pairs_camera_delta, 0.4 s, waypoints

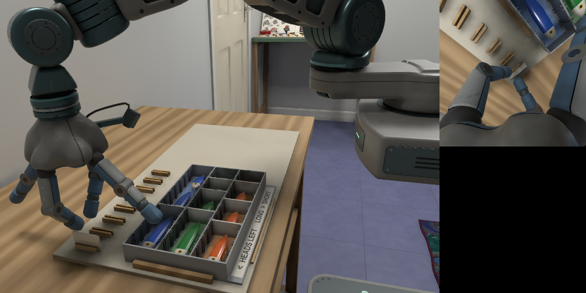R -209 103 557, 6 92 38, -31 38 -87, 12, tips 0 -15 158, 124 0 139, 0 15 157, -124 0 138. Base. Camera 370, -4 -92 -39

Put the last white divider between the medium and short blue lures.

position x=+2 y=+23 z=-4 grip=-2 thumb thumb_x=+0 thumb_y=+2 thumb_z=+0 index index_x=-1 index_y=+0 index_z=+0 middle middle_x=+0 middle_y=-2 middle_z=+0 ring ring_x=+0 ring_y=+0 ring_z=+0 | base forward=+0 left=+0 turn_left=+0.0
